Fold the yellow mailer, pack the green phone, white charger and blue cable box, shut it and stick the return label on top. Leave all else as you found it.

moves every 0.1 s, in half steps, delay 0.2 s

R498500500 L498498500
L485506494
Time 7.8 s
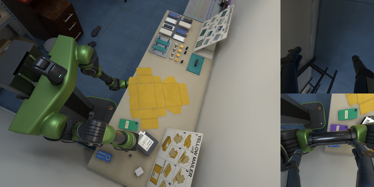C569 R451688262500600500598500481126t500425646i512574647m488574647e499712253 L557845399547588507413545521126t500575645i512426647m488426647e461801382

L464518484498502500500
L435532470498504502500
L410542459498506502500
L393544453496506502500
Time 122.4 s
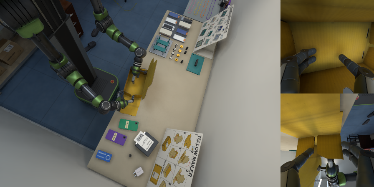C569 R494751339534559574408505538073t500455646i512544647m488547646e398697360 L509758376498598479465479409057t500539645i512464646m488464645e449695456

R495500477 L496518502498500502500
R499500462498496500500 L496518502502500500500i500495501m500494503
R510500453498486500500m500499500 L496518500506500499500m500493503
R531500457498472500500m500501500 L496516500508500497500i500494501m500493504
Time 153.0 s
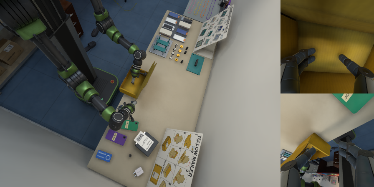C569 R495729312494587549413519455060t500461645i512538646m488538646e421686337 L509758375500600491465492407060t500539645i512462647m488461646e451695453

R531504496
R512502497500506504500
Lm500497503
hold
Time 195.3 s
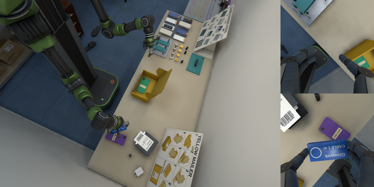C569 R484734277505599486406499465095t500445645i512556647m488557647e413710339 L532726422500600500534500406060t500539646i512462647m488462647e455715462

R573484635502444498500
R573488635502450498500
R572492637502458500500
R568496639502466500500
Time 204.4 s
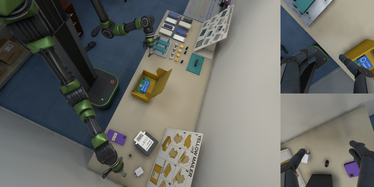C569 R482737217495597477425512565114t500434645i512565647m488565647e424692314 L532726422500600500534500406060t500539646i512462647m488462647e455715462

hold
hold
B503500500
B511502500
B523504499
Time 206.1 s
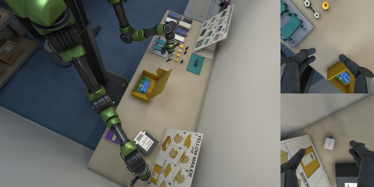C569 R517737207495597477425512565114t500434645i512565647m488565647e458693305 L568726412500600500534500406060t500539646i512462647m488462647e491715453

hold
hold
hold
hold
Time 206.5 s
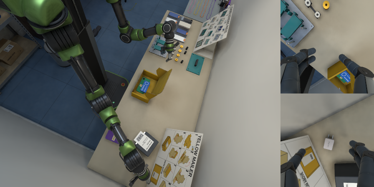C569 R516736208495597477425512565114t500434645i512565647m488565647e459692304 L567726412500600500534500406060t500539646i512462647m488462647e491715452

hold
hold
hold
hold
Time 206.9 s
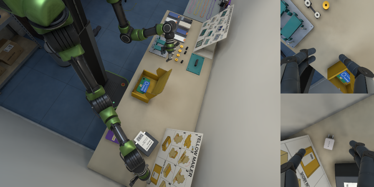C569 R516736208495597477425512565114t500434645i512565647m488565647e459692304 L567726412500600500534500406060t500539646i512462647m488462647e491715452

R502498502t500504500i500497500m500497500
R502496502t500513500i500488500m500488500
R502496502i500488500m500488500
Rt500512500i500488500m500488500
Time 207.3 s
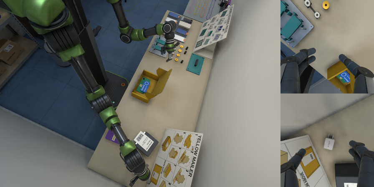C569 R516737207495597477425512565111t500436645i512563647m488564647e459692304 L567726412500600500534500406060t500539646i512462647m488462647e491715452

Rt500512500i500488500m500488500
Rt500502500i500499500m500499500
Rt500505500i500497500m500497500
Rt500504500i500496500m500496500
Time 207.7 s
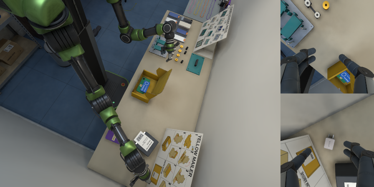C569 R517737207495597477425512565080t500451645i512548647m488548647e459692304 L567726412500600500534500406060t500539646i512462647m488462647e491715452

Ri500495500m500495500
Rt500504500i500495500m500495500
Rt500503500i500498500m500498500
R500502504t500501500
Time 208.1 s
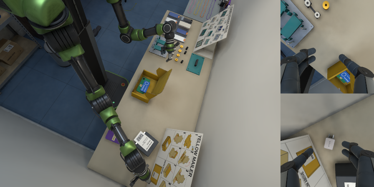C569 R517737207495597477425512565074t500455645i512546647m488546647e459692304 L567726412500600500534500406060t500539646i512462647m488462647e491715452

R500514502t500503500i500498500m500498500
R500532502500502500500t500500501
R500554500500504500500t500499500
R502570500t500499500
R502572500
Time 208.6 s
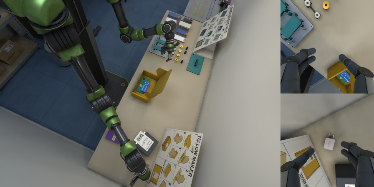C569 R517738207495597477425512565069t500458645i512543647m488543647e459692304 L567726412500600500534500406060t500539646i512462647m488462647e491715452

R500566502
R498554502
R498544502
R498532502
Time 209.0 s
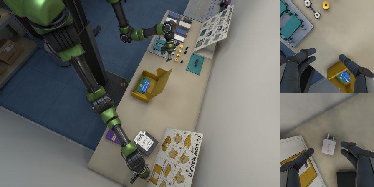C569 R517751207494597477426511567068t500457646i512542647m488542647e460691304 L567726412500600500534500406060t500539646i512462647m488462647e491715452

R498522504
hold
hold
hold
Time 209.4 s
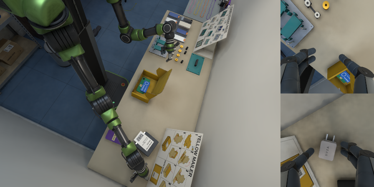C569 R517758207494597477426511567068t500457646i512542647m488542647e460690303 L567726412500600500534500406060t500539646i512462647m488462647e491715452

R500504502
hold
hold
hold
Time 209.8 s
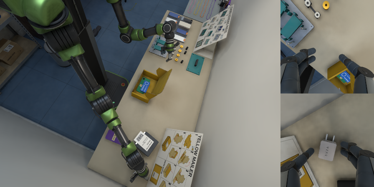C569 R517758207494597477426511567068t500457646i512542647m488542646e460689302 L567726412500600500534500406060t500539646i512462647m488462647e491715452

Rt500506500i500494500m500494501
Rt500512500i500488500m500488501
Rt500512500i500488500
Rt500512500i500488500m500488500
Rt500512500i500488500m500488500
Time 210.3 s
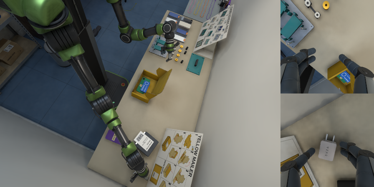C569 R517758207494597477426511567065t500459646i512540647m488542646e461689302 L567726412500600500534500406060t500539646i512462647m488462647e491715452

Rt500510500i500489500m500488500
Rt500498500i500501500m500488500
Rt500504499i500495499m500502500
Rt500509497i500492497m500502499
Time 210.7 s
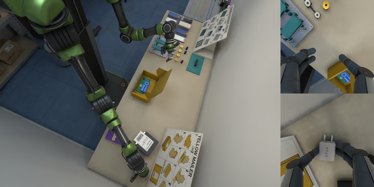C569 R517758207494597477426511567040t500472646i512528647m488530647e461689302 L567726412500600500534500406060t500539646i512462647m488462647e491715452

Rt500515496i500489497m500500499
Rm500498499
Ri500488497m500496499
Ri500487497
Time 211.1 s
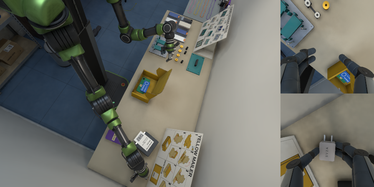C569 R517759207494597477426512567037t500474645i512528647m488527646e460689302 L567726412500600500534500406060t500539646i512462647m488462647e491715452

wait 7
R498498504
R498488504
R498476504
R498458502
R498442502
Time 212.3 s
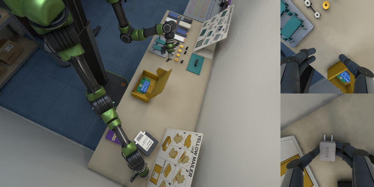C569 R517758207494597477426512567036t500474645i512528647m488527646e460690303 L567726412500600500534500406060t500539646i512462647m488462647e491715452

R498424502
R500414502
R500420502
R500438504
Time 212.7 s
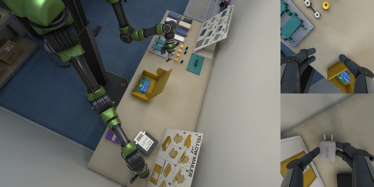C569 R517750207495597477426512567036t500474645i512528647m488527646e459691304 L567726412500600500534500406060t500539646i512462647m488462647e491715452

R500462504
hold
hold
hold
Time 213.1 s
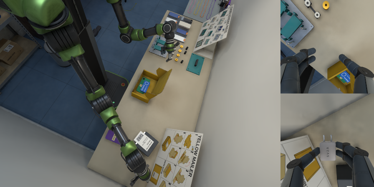C569 R517739207495597477426512567036t500475645i512528647m488527646e459691304 L567726412500600500534500406060t500539646i512462647m488462647e491715452

R493488525500490500500
R488478551500476500500
R479466590500458500500
R474460618500444500500
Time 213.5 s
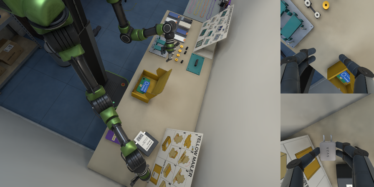C569 R517738208495597477426512566036t500475645i512528647m488527646e459692304 L567726412500600500534500406060t500539646i512462647m488462647e491715452

R469464639500434500500
R468474647500430500500
R470486650502428500500
R470494652502428500500
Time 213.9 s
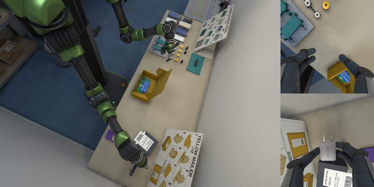C569 R514732225502597476410512542036t500475645i512528647m488527646e451703316 L567726412500600500534500406060t500539646i512462647m488462647e491715452

R470498652502428500500
R470498652502428500500
R470498652502426500500
R472498650502428500500
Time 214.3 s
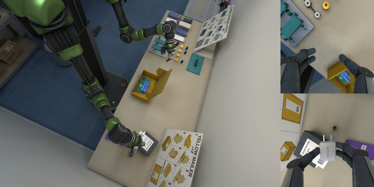C569 R509731248510597477401512506036t500475645i512528647m488527646e442712330 L567726412500600500534500406060t500539646i512462647m488462647e491715452

R476498650502430500500
R484498649504436500500
R500498649504442500500
R515500647504450500500
